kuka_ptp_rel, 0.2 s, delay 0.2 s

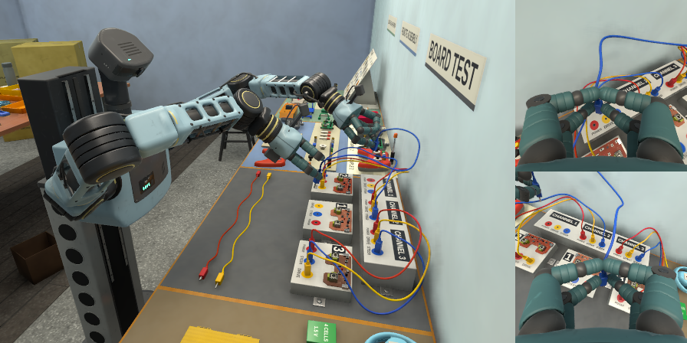R joints 134 31 -111 104 -100 58 -34, 579 -52 195, 76 18 -62, 34 -93 14, 0, tips 19 -4 109, 19 8 109, -19 16 130, -19 -7 126. L joints 116 38 -103 77 -90 41 -75, 713 147 202, 79 -34 -51, -45 -89 -10, 0, tips 19 4 109, 19 -8 109, -19 -16 131, -19 7 127. Torso joints 482. Base. Camera 612 -814 539, -21 88 -43, 97 22 -1

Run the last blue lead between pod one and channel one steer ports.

R: PTP_REL {A1 -2.99, A2 -5.06, A3 -2.11, A4 1.09, A5 -11.25, A6 3.02, A7 15.37}
L: PTP_REL {A1 -2.69, A2 -0.64, A3 -0.41, A4 2.44, A5 -13.39, A6 -2.21, A7 14.75}
L: GRIP(0.1)
